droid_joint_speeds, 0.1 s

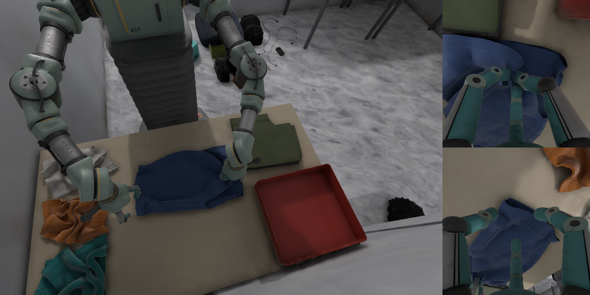R joints 90 17 -115 46 -98 85 2, 656 -207 121, 0 0 -100, -100 1 0, 60, tips 0 -38 147, 33 19 146, -33 19 147. L joints 75 19 -92 48 -123 89 36, 634 194 42, 0 1 -100, 85 53 0, 5, tips 0 2 146, 12 -9 146, -13 -7 144. Torso joints 407. Base. Camera 885 30 897, -41 16 -90, 28 96 5

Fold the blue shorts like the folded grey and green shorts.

[0.00, 0.00, 0.00, 0.00, 0.00, 0.00, 0.00, 0.58, 0.000, 0.000, 0.000, 0.000, 0.000, 0.000, 0.000, 0.000, 0.000, 0.01, -0.03, -0.02, -0.09, 0.04, 0.00, -0.23, 0.83, 0.000, 0.000, 0.000, 0.000, 0.000, 0.000, 0.000, 0.000, 0.000, 0.000, 0.000, 0.000, 0.00]
